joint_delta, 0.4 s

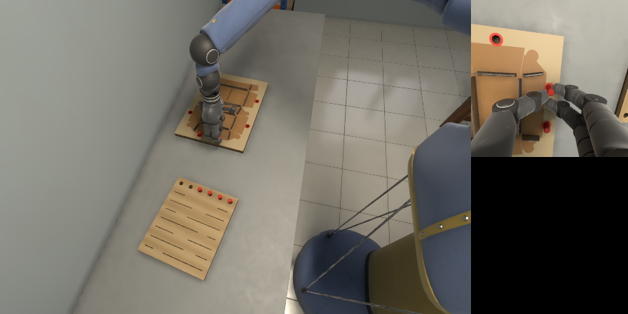R joints 88 48 -114 98 -61 2 54, 732 -308 49, -5 14 -99, 9 99 14, 0, tips 0 -12 176, 15 15 179, -15 2 175. Torso joints 817. Base. Camera 495 257 904, 14 -48 -86, -97 -22 -4

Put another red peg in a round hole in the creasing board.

R495499500496504498497500t500510496i500484493m500499499 B500500500
